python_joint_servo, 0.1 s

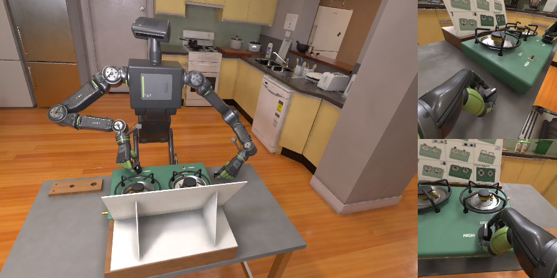R joints 33 53 -72 132 3 -67 113, 394 -117 77, 19 47 -86, 94 -34 2, 16, tips 17 26 124, 16 71 125, 6 45 63, -10 43 56, -22 42 51. L joints 13 48 -16 76 102 -68 -29, 421 298 19, -31 -56 -77, -88 48 0, 17, tips 14 -25 124, 15 -68 125, 6 -45 63, -10 -42 56, -22 -42 51. Torso joints 424. Camera 1334 -94 799, -82 28 -50, 26 96 11
right.servo_j([0.570, 0.932, -1.253, 2.298, 0.046, -1.170, 1.969])
right.gripper.move(0.016)
right.move_thumb(0.017, 0.026, 0.124)
right.move_index(0.016, 0.071, 0.125)
right.move_middle(0.006, 0.045, 0.063)
right.move_ring(-0.010, 0.043, 0.056)
right.move_little(-0.022, 0.042, 0.051)
left.servo_j([0.222, 0.833, -0.275, 1.325, 1.781, -1.195, -0.511])
left.gripper.move(0.017)
left.move_thumb(0.014, -0.025, 0.124)
left.move_index(0.015, -0.068, 0.125)
left.move_middle(0.006, -0.045, 0.063)
left.move_ring(-0.010, -0.042, 0.056)
left.move_little(-0.022, -0.042, 0.051)
torso.move(0.424)

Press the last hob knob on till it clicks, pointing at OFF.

right.servo_j([0.548, 0.932, -1.262, 2.278, 0.026, -1.151, 1.976])
right.gripper.move(0.001)
right.move_thumb(0.016, 0.048, 0.117)
right.move_index(0.019, 0.047, 0.118)
right.move_little(-0.022, 0.042, 0.050)
left.servo_j([0.224, 0.832, -0.276, 1.325, 1.780, -1.195, -0.510])
left.gripper.move(0.001)
left.move_thumb(0.017, -0.054, 0.113)
left.move_index(0.020, -0.039, 0.114)
left.move_ring(-0.011, -0.042, 0.057)
